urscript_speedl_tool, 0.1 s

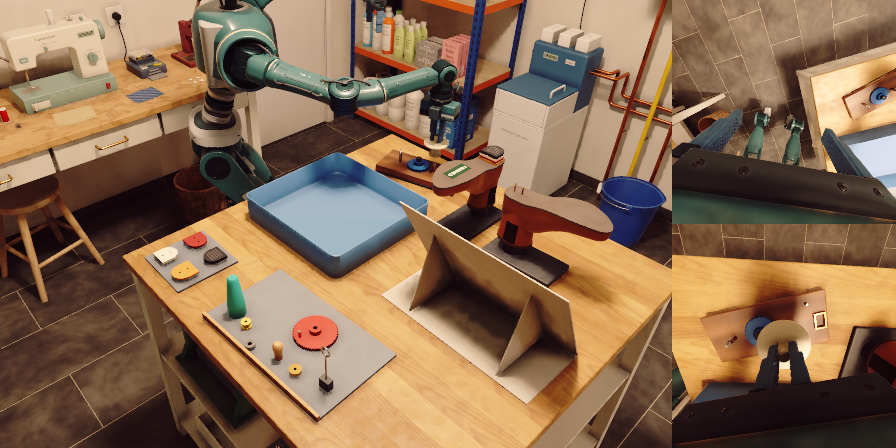R 308 835 1566, 0 100 -1, 85 -1 -53, 15. L 128 612 1967, 0 100 0, 22 0 -98, 110. Base. Camera 985, 0 60 80, 100 0 0

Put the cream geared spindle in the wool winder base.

speedl(in_tool([0.000, 0.000, 0.000, 0.00, 0.00, 0.00]), a=5) # right
rq_move(255) # right
speedl(in_tool([0.000, 0.000, 0.000, 0.00, 0.00, 0.00]), a=5) # left
rq_move(0) # left
set_base([-0.008, -0.008, 0.00])
